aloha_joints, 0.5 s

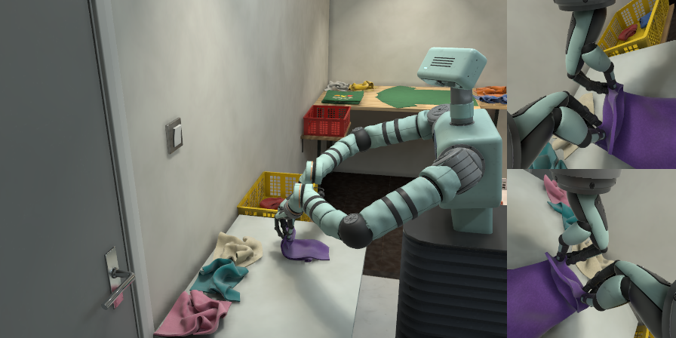R joints 76 26 -74 79 64 -66 69, 567 31 197, -2 -1 -100, 89 45 -2, 2, tips 13 34 104, 18 48 106, 3 50 104. L joints 58 42 -56 91 65 -68 52, 566 102 189, -2 0 -100, -89 46 2, 1, tips 14 -25 105, 18 -39 105, 3 -37 105. Torso joints 242. Base. Camera 214 1523 997, 28 -89 -36, -96 -29 -3
[1.017, 0.730, -0.979, 1.595, 1.132, -1.187, 0.903, 0.01, 0.014, -0.025, 0.105, 0.018, -0.039, 0.105, 0.003, -0.037, 0.105, 1.326, 0.456, -1.290, 1.380, 1.121, -1.155, 1.207, 0.03, 0.013, 0.034, 0.104, 0.018, 0.048, 0.106, 0.003, 0.050, 0.104, 0.242, 0.000, 0.000, 0.000]

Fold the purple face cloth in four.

[1.057, 0.591, -0.996, 1.256, 1.142, -1.031, 0.682, 0.00, 0.015, -0.048, 0.097, 0.015, -0.025, 0.097, 0.004, -0.031, 0.101, 1.314, 0.307, -1.290, 0.997, 1.149, -0.954, 0.922, 0.00, 0.015, 0.054, 0.095, 0.017, 0.033, 0.099, 0.004, 0.044, 0.102, 0.242, 0.000, 0.000, 0.000]
